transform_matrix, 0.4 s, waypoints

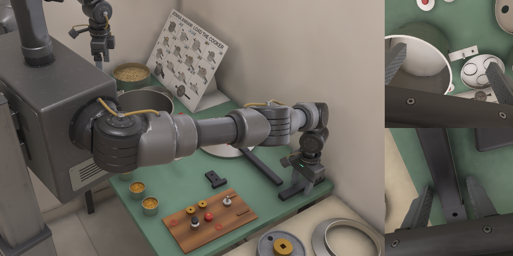R 651 -406 14, 0 -1 -100, 20 98 -1, 48. L 381 281 262, 0 0 -100, 69 72 0, 110. Base. Camera -277 -809 988, 56 55 -62, 72 -69 3
right matrix: -0.981 0.195 0.001 0.651 0.195 0.981 -0.007 -0.406 -0.002 -0.006 -1.000 0.014; gripper: 0.048
left matrix: -0.725 0.689 0.000 0.381 0.689 0.725 0.001 0.281 0.001 0.001 -1.000 0.262; gripper: 0.110
base: 0.000 0.000 0.000

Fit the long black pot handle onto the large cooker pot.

right matrix: -0.981 0.196 0.001 0.651 0.196 0.981 -0.007 -0.406 -0.003 -0.006 -1.000 0.014; gripper: 0.004
left matrix: -0.725 0.689 0.000 0.380 0.689 0.725 0.001 0.281 0.001 0.000 -1.000 0.262
